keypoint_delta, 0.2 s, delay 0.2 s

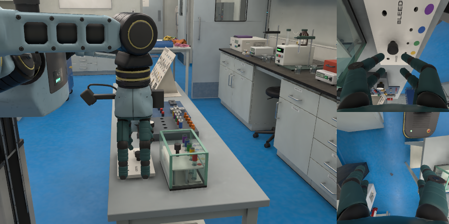R -61 261 532, 0 100 0, -6 0 100, 112, tips 19 -66 131, 19 66 131, -19 66 131, -19 -66 131. L -108 462 1027, -6 93 37, -99 0 -15, 34, tips 18 25 131, 19 -25 131, -19 -25 130, -19 24 131. Base. Camera 540, 0 32 95, 100 0 0

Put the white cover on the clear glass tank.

R500500500500500500500500500 L500518499505501501496501500t500500500i500500500m500500500r500500500
